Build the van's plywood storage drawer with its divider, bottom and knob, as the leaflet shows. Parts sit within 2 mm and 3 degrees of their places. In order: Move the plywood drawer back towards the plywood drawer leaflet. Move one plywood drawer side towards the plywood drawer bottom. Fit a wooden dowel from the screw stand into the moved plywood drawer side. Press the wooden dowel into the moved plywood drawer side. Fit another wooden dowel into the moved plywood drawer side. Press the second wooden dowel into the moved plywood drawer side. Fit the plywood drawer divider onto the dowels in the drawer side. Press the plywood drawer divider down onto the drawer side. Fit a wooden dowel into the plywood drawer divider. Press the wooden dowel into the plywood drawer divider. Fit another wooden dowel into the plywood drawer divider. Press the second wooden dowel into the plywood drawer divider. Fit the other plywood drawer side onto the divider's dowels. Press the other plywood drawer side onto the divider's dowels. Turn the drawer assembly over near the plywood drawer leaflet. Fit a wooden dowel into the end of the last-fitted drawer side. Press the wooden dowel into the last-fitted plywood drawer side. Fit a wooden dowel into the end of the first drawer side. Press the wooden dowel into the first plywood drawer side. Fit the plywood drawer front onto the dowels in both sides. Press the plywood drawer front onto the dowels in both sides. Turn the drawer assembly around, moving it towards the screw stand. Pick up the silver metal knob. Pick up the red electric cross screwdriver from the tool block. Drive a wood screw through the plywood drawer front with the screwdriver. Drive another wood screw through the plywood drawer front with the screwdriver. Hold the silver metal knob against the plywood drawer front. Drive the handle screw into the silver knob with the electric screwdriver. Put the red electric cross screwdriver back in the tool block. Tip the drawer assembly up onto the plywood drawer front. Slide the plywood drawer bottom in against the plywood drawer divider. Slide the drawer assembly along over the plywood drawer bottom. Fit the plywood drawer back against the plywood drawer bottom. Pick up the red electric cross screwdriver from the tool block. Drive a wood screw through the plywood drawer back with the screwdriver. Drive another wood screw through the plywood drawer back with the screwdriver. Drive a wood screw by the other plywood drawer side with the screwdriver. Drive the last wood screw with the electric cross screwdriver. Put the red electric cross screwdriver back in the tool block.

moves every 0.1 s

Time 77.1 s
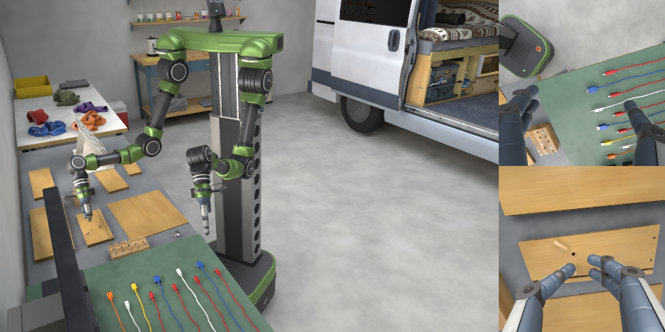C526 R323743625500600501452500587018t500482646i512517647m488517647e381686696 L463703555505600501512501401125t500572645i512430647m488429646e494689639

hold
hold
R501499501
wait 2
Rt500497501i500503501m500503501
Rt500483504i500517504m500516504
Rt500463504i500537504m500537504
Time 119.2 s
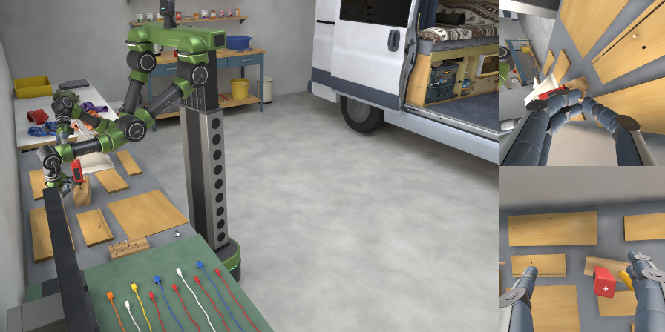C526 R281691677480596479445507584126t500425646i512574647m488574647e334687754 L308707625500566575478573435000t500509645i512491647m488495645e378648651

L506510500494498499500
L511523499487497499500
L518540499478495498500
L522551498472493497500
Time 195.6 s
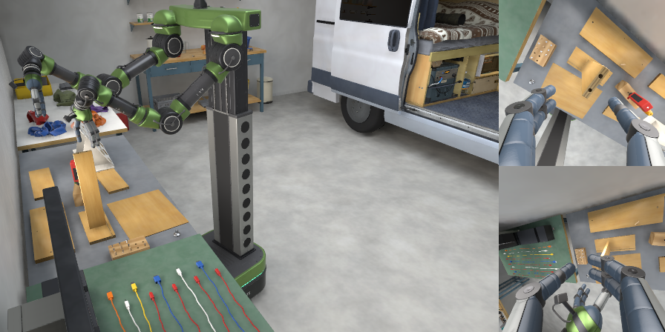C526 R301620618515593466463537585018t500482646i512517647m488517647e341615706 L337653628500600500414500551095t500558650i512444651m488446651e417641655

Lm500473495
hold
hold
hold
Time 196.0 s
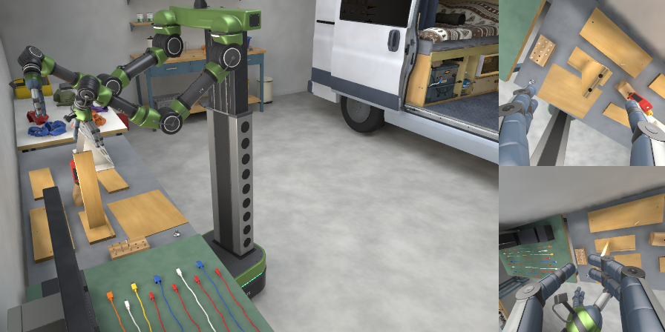C526 R301619618515593466463537585018t500482646i512517647m488517647e341615706 L337653629500600500414500551126t500575646i512427647m488427647e417641655

R510493509 Lt500493500i500507500m500507500
R519485517 Lt500489500i500512500m500511500
R529475528 Lt500489499m500511499
R535470533 Lt500490499i500510499m500510499
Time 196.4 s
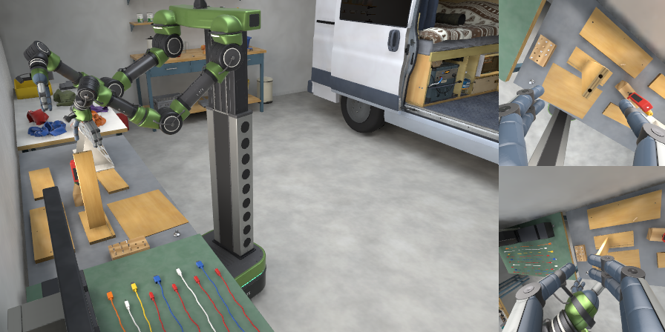C526 R305615623514593466463537585018t500482646i512517647m488517647e342619708 L336653628500600500414500551110t500565646i512437647m488437647e417641655

R532473531 Lt500490499i500510499m500510499
R525479524 Lt500488500i500511500m500512500
R515488514 Lt500488500i500511500m500513500
R507494506 Lt500488497i500512497m500513496
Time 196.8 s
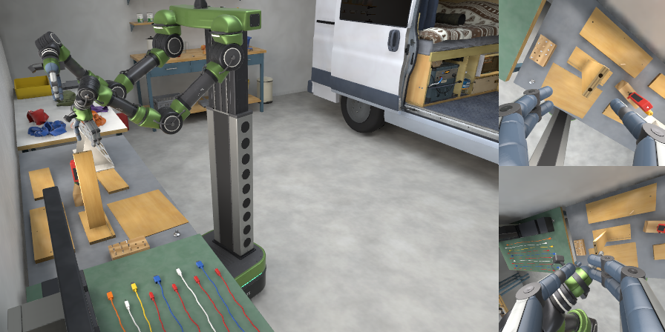C526 R315607632514593465463537585018t500482646i512517647m488517647e343624709 L337653629500600500414500551080t500549645i512451647m488453646e417641655

R503498502 Lt500488492i500512493m500512491
Lt500487486i500513487m500514485
Lt500488487i500512487m500511488
Lt500489492i500511491m500510493
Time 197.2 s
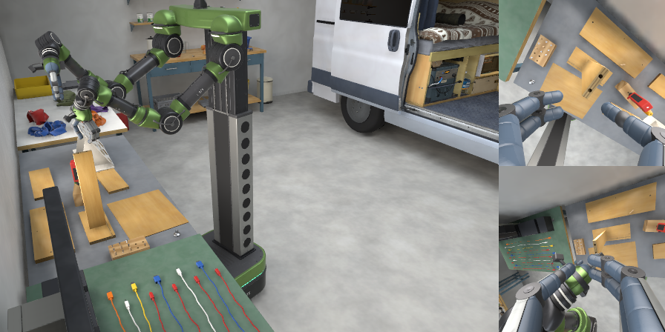C526 R315607632515593466463537585018t500482646i512517647m488517647e343624709 L337653628500600500414500551047t500533632i512469633m488470632e417641655

Lt500489497i500510496m500510498
Lt500490499i500509499m500512500
Lt500496499i500502499m500501499
Lt500496498i500503499m500502499
Lt500496500i500504500m500504500
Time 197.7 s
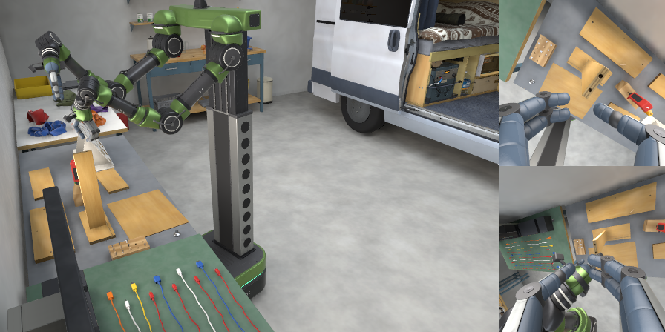C526 R315607632515593466463537585018t500482646i512517647m488517647e343624709 L337653629500600500414500551029t500523629i512476630m488477630e417641655

Lt500495500i500505500m500505500
Li500505500m500504500 B503498495
Li500501499m500501499 B510494486
Li500501500m500501500 B518489475
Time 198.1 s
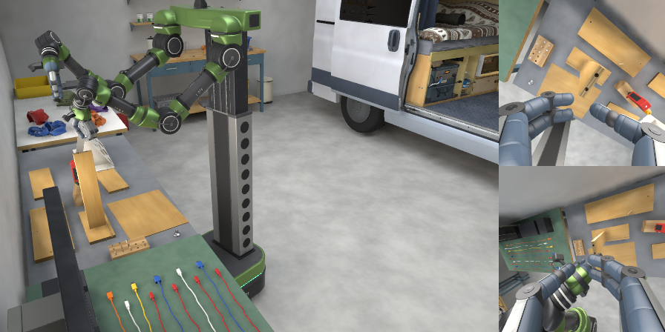C526 R312606635513593466464537586018t500482646i512517647m488517647e341624711 L334652630499600500415499553020t500519629i512482630m488482630e414641655

Lt500499500i500501500m500501500 B525484464
Lt500497498i500503499m500503499 B531479454
Lt500500501i500501500m500501500 B537475446
Lt500501501 B541473440
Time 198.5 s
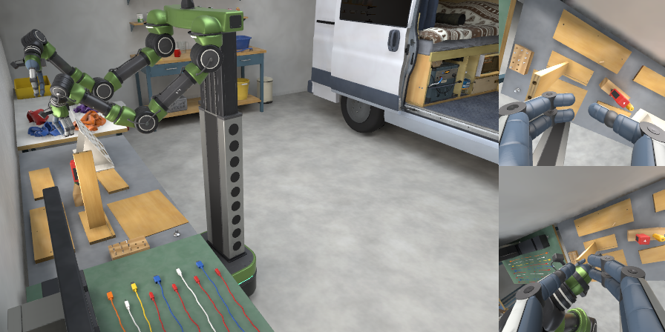C526 R282607651509593464476537590018t500482646i512517647m488517647e322623724 L303653644500600501423499564016t500517628i512483630m488484630e387641659

Lt500501501i500500501m500499501 B543472436
B544471434
B543470435
B541471437
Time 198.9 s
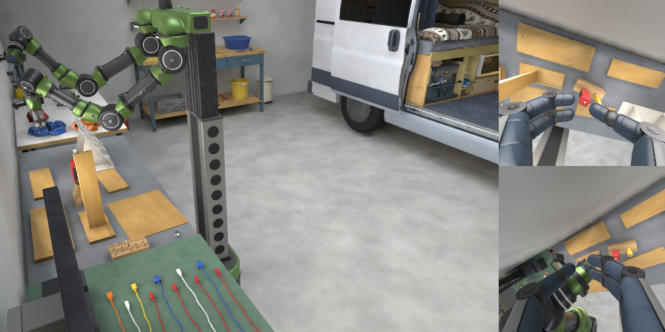C526 R245607684502593463495537593018t500482646i512517647m488517647e298624747 L264653673500600500437500578018t500518630i512483631m488483631e349641671

B539474442
B535478448
B529481457
B522485467
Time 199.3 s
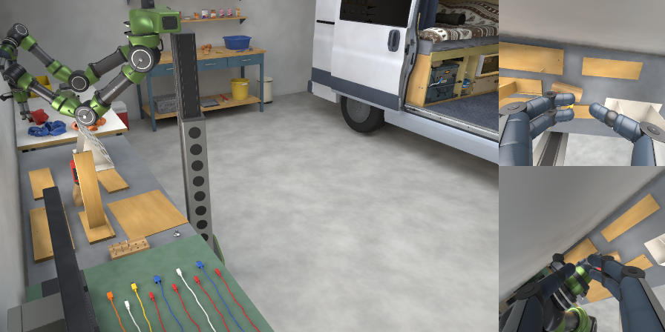C526 R219607717496593463510537592018t500482646i512517647m488517647e283624769 L236653703500600500451500587018t500518630i512483631m488483631e321641686

B515491478
B507496489
hold
hold
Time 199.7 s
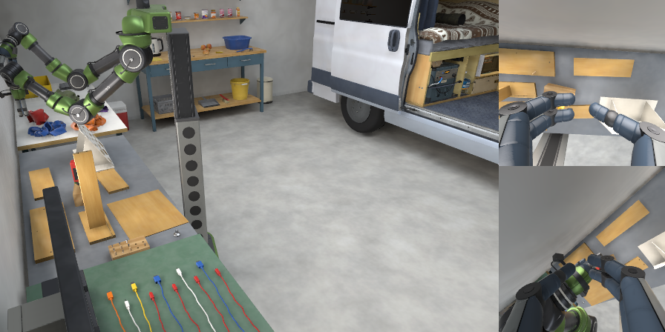C526 R214607726494593463513537592018t500482646i512517647m488517647e279624775 L231653711500600500454500589018t500518630i512483631m488483631e314641690

hold
hold
hold
hold
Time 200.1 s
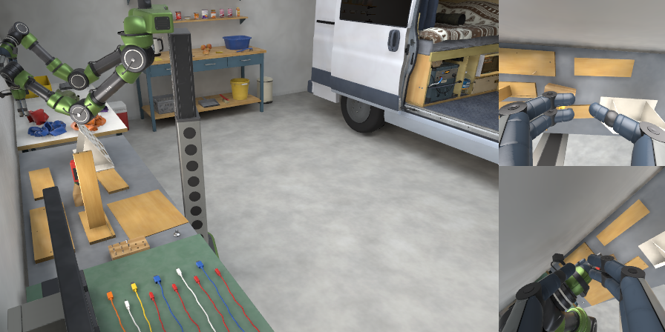C526 R215607725494593463513537592018t500482646i512517647m488517647e279624775 L231652710500600500454500589018t500518630i512483631m488483631e314641690

hold
hold
hold
hold
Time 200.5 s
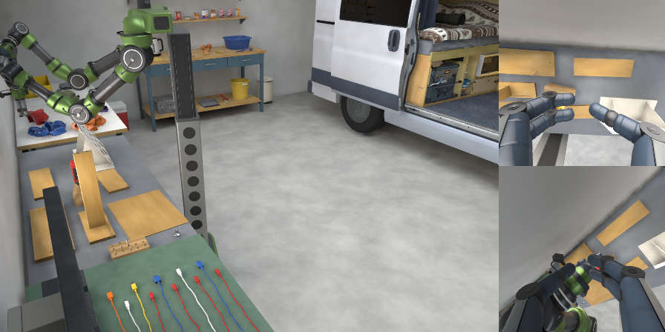C526 R215607725494593463513537592018t500482646i512517647m488517647e279624775 L231653710500600500454500589018t500518630i512483631m488483631e314641690

hold
hold
L505508495500501500500
L511517489
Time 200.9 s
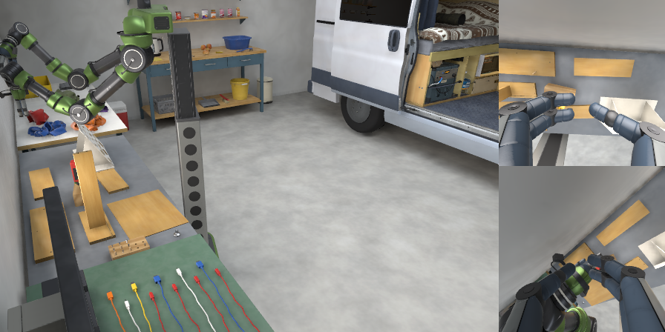C526 R214607725494593463513537592018t500482646i512517647m488517647e279624775 L231653710500600500455500589018t500518630i512483631m488483631e314641690

L519531480500503500500
L524540474500503500500
L528549469500504500500
L530554467500505500500
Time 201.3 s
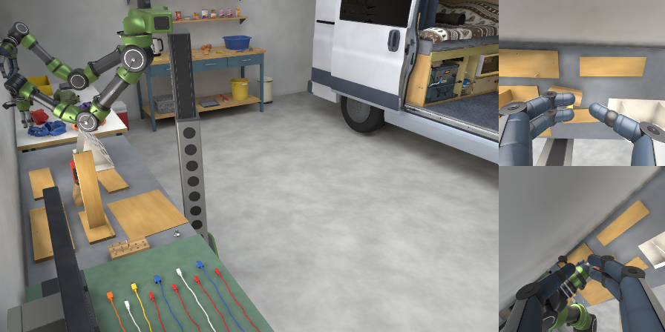C526 R215607725494593463513537592018t500482646i512517647m488517647e279624775 L237664703500600500457500590018t500518630i512483631m488483631e323650686

L532556465500505500500
L532557465500505500500
L532557465500505500500
L532557465500505500500
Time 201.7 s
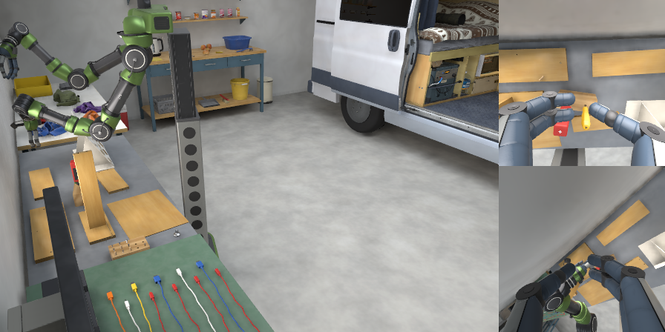C526 R215607725494593463513537592018t500482646i512517647m488517647e279624775 L248684691500600501463499593018t500518630i512483631m488483631e337660681

L532557465500505500500
L532557465499505500500
L532558465499505500500
L531557466499504500500
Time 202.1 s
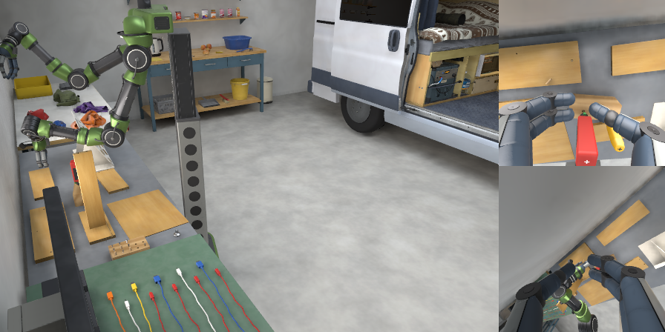C526 R215607725494593463513537592018t500482646i512517647m488517647e279624775 L260707677500600500469500595018t500518630i512483631m488483631e349666678

L531557466500504500500
L532557466500505500500
L532557465500505500500
L531556466499505500500
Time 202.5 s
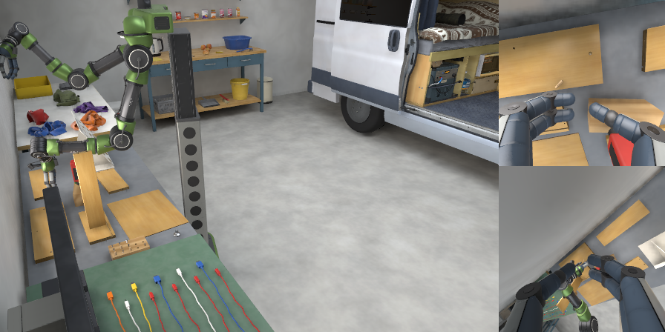C526 R215607725494593463513537592018t500482646i512517647m488517647e279624775 L271728665500600501475499597018t500518630i512483631m488483631e357669676

L529552469499504500500
L526545473499504500500
L520534479
L514523486500502500500
